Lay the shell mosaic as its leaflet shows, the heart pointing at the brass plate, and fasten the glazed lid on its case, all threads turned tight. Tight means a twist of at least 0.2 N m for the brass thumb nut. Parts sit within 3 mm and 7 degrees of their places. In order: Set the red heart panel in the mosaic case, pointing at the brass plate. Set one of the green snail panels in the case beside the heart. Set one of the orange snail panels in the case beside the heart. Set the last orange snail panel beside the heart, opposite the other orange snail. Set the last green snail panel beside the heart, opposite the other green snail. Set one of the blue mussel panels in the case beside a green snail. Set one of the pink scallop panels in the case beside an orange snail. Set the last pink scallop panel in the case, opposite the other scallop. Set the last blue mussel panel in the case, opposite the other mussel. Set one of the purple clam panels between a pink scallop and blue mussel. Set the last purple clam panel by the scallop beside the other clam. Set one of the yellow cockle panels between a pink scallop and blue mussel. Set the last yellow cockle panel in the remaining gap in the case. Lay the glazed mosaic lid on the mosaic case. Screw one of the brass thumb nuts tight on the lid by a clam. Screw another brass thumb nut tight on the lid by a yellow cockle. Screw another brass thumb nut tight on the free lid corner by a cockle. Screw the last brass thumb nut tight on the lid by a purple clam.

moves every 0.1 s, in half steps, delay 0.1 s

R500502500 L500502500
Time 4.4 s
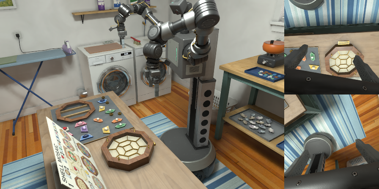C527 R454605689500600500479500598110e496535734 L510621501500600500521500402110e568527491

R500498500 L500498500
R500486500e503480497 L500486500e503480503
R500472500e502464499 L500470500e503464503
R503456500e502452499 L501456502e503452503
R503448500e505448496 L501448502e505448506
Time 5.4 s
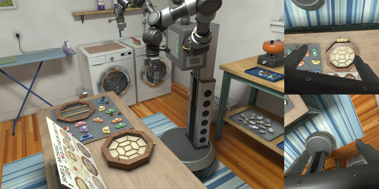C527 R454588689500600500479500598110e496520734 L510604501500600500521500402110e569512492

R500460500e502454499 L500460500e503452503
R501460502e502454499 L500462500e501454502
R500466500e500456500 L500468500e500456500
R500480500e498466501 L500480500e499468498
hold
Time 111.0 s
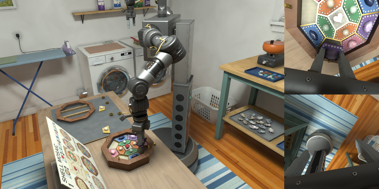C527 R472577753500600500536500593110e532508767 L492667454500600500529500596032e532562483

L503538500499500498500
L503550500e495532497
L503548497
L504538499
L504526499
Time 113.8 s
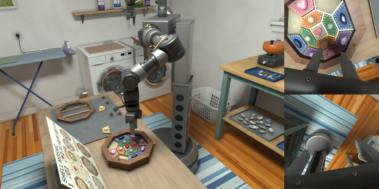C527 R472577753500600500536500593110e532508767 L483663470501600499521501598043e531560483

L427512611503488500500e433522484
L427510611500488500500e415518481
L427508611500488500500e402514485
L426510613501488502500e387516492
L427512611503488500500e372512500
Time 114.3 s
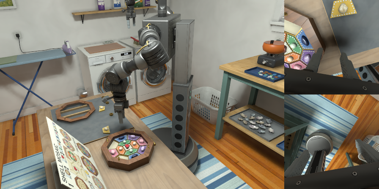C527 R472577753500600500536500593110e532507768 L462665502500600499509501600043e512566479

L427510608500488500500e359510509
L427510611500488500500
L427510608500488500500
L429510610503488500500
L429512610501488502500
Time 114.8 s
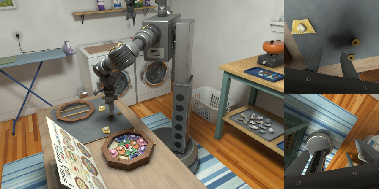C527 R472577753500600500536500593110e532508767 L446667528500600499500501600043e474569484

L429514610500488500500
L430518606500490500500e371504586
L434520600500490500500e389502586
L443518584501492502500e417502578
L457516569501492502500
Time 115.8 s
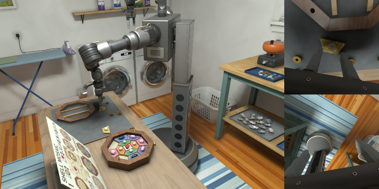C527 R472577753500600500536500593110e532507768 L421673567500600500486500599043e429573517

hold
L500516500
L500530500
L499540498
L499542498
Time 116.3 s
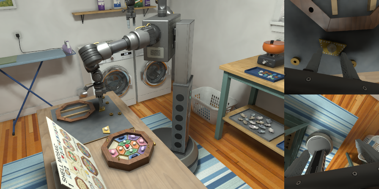C527 R472577753500600500536500593110e532507768 L420677568500600499486500599043e429575518

L500536500
L501524502
L500512500
L500506500
hold
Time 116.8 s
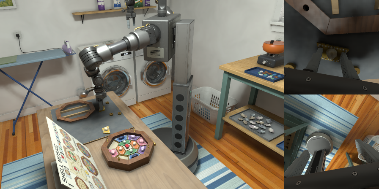C527 R472577753500600500536500593110e532507768 L420683567500600500486500599043e428579519

hold
L500502500500500500460
L500502500500500500460
L500502500500500500460
L500502500500500500465
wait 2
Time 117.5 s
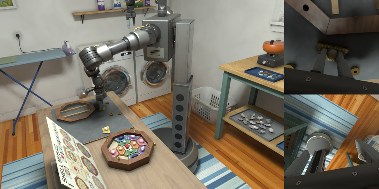C527 R472577753500600500536500593110e532507768 L420683568500600500486500599025e428579519

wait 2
L500482500
L500458497
L505430488502504499500
L512416471502508499500e531446457
L524436434500512500500
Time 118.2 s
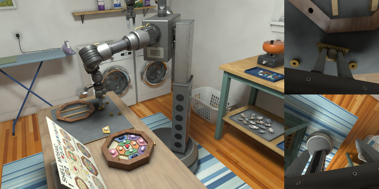C527 R472577753500600500536500593110e532507768 L421675567500600500487500599024e430574516

L537468399499514498500
L544490377499514498500
L545494373500514500500
L545494375500514500500
L545494375500514500500
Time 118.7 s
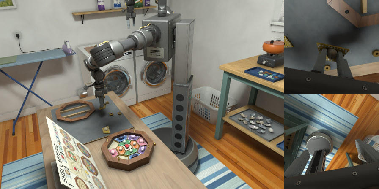C527 R472577753500600500536500593110e532507768 L429665542500600500499500600024e453569494

L544494377500514500500
L544494377498514501500e630508461
L544496377498516501500e617506472
L544498377499516498500e605490480
L544500377499514498500
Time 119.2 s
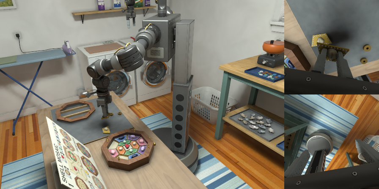C527 R472577753500600500536500593110e532507768 L440663510500600500512500599024e487570481

L544504377498514501500
L542512381498514501500
Re500496497 L540518388498514501500e541494499
L532522403499512498500e521498500
L526518424500508500500e514500501
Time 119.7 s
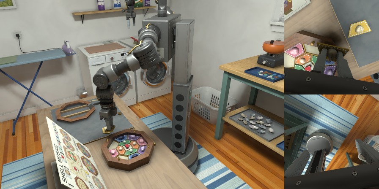C527 R472577753500600500536500593110e532507768 L451665479500600500524500597024e503566479

L518512447498506501500
L512508465498504501500
L507508483
hold
hold
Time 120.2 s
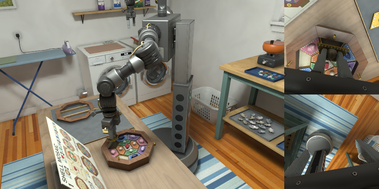C527 R472577753500600500536500593110e532507768 L455667466500600500529500596024e505566479

hold
L500502500
L500510500
L499528498499500498500
L497544500
L496550501500500497500
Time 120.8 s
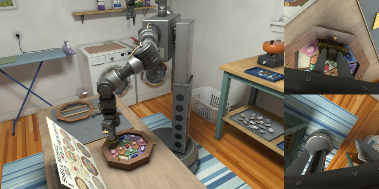C527 R472577753500600500536500593110e532507768 L455671466501600500529500596024e504567479

L496544501
L496532501e491514502
L497522500e496510501
L498516501
L500512500
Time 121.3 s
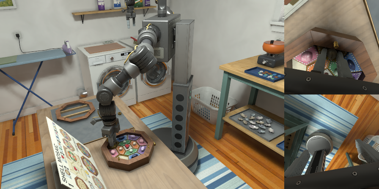C527 R472577753500600500536500593110e532508768 L454679466502600500529500596024e498571479

hold
hold
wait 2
L498502501500500500510
L498504501500500500508
hold
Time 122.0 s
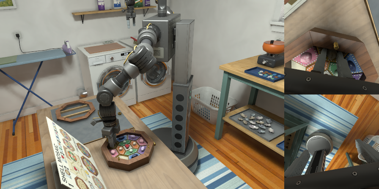C527 R472577753500600500536500593110e532507768 L454680466502600500529500596024e497571480

hold
hold
hold
L502484499
L500464500500498500510
L501438502500490500500
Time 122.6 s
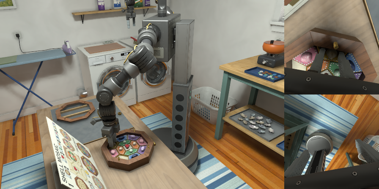C527 R472577753500600500536500593110e532507768 L454678466501600500529500596032e498571480

L498426510500482500500e538480498
L485442537500472500500
L470474572500464500500
L458506595500460500500
L455526600500460500500
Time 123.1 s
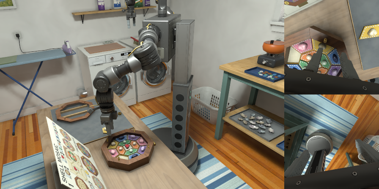C527 R472577753500600500536500593110e532508767 L450665476501600500507500600042e503568479

L456532599500462500500
L463530591501464502500e444516506
L469524574501470502500e453512507
L476520561501478502500e458508507
L482514543500486500500
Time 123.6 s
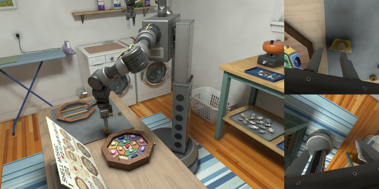C527 R472577753500600500536500593110e532507768 L441672498500600500476500597042e490571480

L488510529500492500500
L493506514
hold
hold
hold
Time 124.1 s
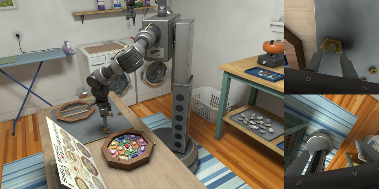C527 R472577753500600500536500593110e532507768 L438673504500600500471500596042e484571482

L500516500
L498530501
L500540500e477492504
L499542498e471490507
L500536500e476492505
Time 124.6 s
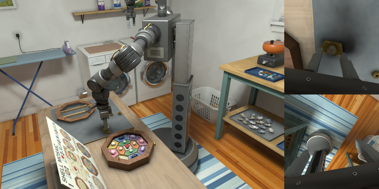C527 R472577753500600500536500593110e532507768 L438679504501600500472500596042e480571482

L500524500e484494503
L502514499
L500506500
hold
L501502502501500502460
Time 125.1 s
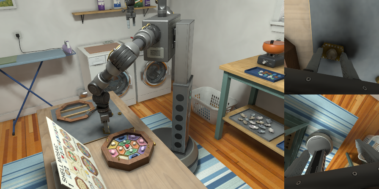C527 R472577753500600500536500593110e532507768 L438683504500600500472500596042e475570484

L500502500501500502460
L500502500500500500460
L500504500500500500466
hold
hold
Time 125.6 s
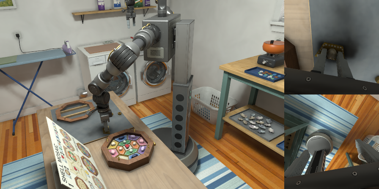C527 R472577753500600500536500593110e532507768 L438683504500600500472500596024e476570484

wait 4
L500484500
L500462500500496500500
L500448500500476500500
L502448499500452500500
L503452492499432498500
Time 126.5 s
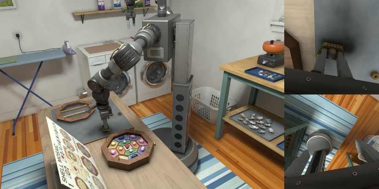C527 R472577753500600500536500593110e532508768 L438676504500600500465499594024e481568482

L507458483499424498500
L513470473500420500500
L518482463500420500500e547504493
L521492458500420500500
L521496455500422500500
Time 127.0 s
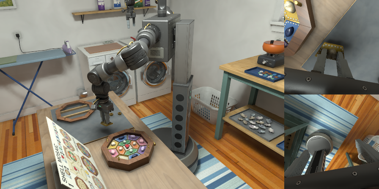C527 R472577753500600500536500593110e532507768 L441666498500600500415500553024e490568480

L523496453500422500500
L521496455500420500500e537504497
L523496456500420500500e538506498
L523496456500420500500e533506498
L523496456500422500500e528504499
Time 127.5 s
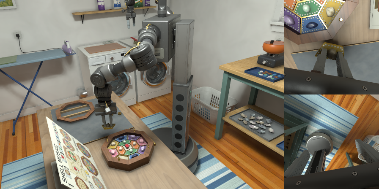C527 R472577753500600500536500593110e532508767 L446665486500600500401500484024e500569479

L521498455500422500500e530506501
L521496455500420500500e520490499
L521498455500420500500e518484500
L523496456499422498500e520494501
L520496456500422500500
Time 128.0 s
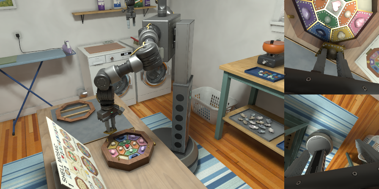C527 R472577753500600500536500593110e532508768 L452663475500600500436500423024e506568479

L520500456500422500500
L524506455500420500500e514492501
L523508456498422501500e509490498
L521508455500422500500e508502501
L521508455500420500500
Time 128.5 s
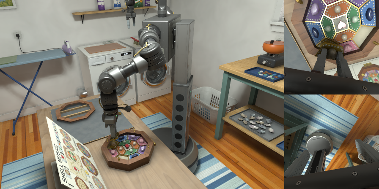C527 R472577753500600500536500593110e532508767 L458663463500600500501500400024e510568479

L523512456500420500500e502500499
L523512456499420498500
L521512455499422498500
L518510457498424501500
L520510462498428501500
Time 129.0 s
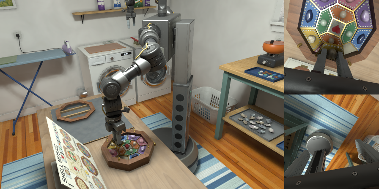C527 R472577753500600500536500593110e532507768 L463665453500600500561500421024e510570479

L518510466500438500500
L515508471500452500500
L512506477500466500500
L510506481499478498500
hold
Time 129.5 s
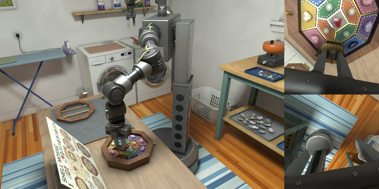C527 R472577753500600500536500593110e532507768 L467667443500600500594500467024e509574480

L502502496500498500500
hold
hold
L500520500500498500500
L500538497499498498500
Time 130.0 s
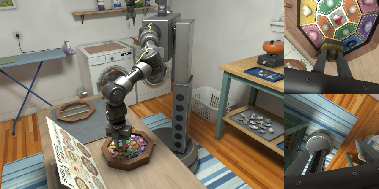C527 R472577753500600500536500593110e532507768 L468667442500600500596500471024e508574480

L499550496
L498548494497500500500
L498538494
L500526497
L502518499
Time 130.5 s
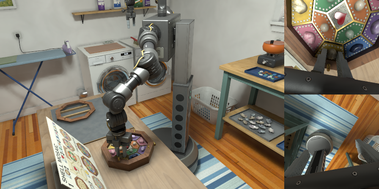C527 R472577753500600500536500593110e532507768 L468677441501600499596499472024e504580480

L502516499
L499512498
hold
hold
L500502500500498500510
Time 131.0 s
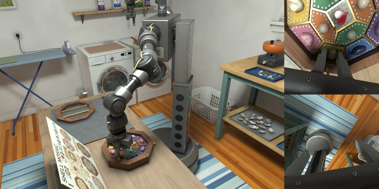C527 R472577753500600500536500593110e532507768 L468680441501600499596499472024e503581481

L500502500500498500508
hold
hold
hold
hold
L499484498
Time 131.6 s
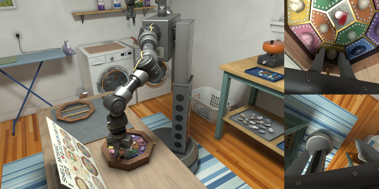C527 R472577753500600500536500593110e532507768 L468680441501600499596499473032e503582481

L499462498
L500438500
L503422500
L501420502501500502500e520440493
L500430500e513440497
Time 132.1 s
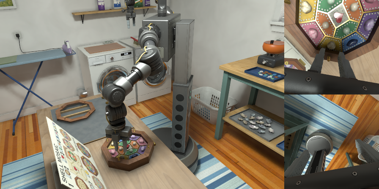C527 R472577753500600500536500593110e532507768 L468666440500600499596499473032e507575480

L500452500e507452499
L498470501503500500500e500464500
L498488501e499482498
hold
hold
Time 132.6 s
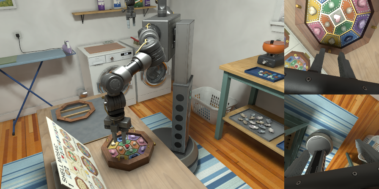C527 R472577753500600500536500593110e532507768 L467656441500600500596500472032e509564479

L500502500
hold
B501500506
B502500516
B503500529
R497502497 L503504497 B505500541
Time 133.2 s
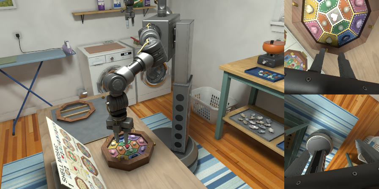C527 R468577751500600500534500594110e529507768 L472656439500600500597500475032e511564479

B507500552
L504504499 B508500562
R497502500 B509501571
R499502498 B510501576
L502502499 B511501581
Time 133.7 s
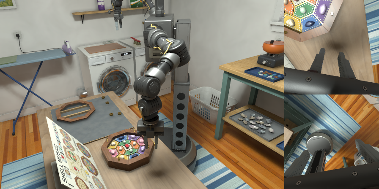C527 R441577734500600500514500599110e500507763 L508656429500600500600500495032e536564476

B511501585
B512501587
R500502500 B512501587
B512501585
B511501581
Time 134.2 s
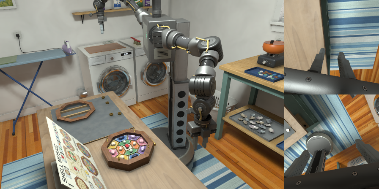C527 R410577701500600500486500599110e459507746 L562656428500600500597500524032e574564481

B510501574
B509501565
B508501556
L497502500 B507500546
R500502503 B505500534
